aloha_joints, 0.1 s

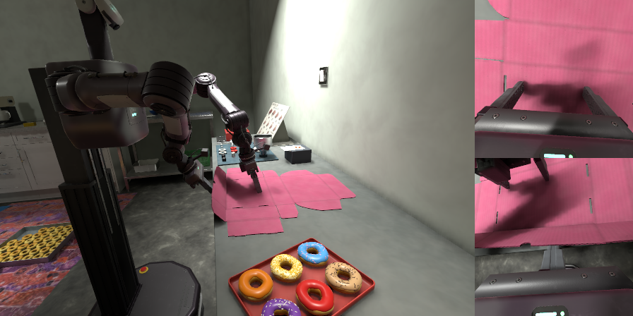R joints 91 27 -126 128 -48 -53 -3, 378 -52 47, 53 19 -83, 6 -98 -18, 0. L joints 92 8 -122 76 -54 -5 -20, 567 34 17, 26 0 -96, 1 -100 0, 110. Torso joints 732. Base. Camera 470 -850 431, 2 95 -31, 100 -4 -6
[1.608, 0.143, -2.135, 1.323, -0.942, -0.086, -0.345, 1.00, 1.596, 0.477, -2.194, 2.242, -0.832, -0.917, -0.055, 0.00, 0.732, 0.000, 0.000, 0.000]

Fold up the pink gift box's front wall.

[1.592, 0.140, -2.141, 1.314, -0.937, -0.075, -0.351, 1.00, 1.681, 0.560, -2.171, 2.196, -0.775, -0.705, -0.171, 0.00, 0.731, 0.000, 0.000, 0.000]
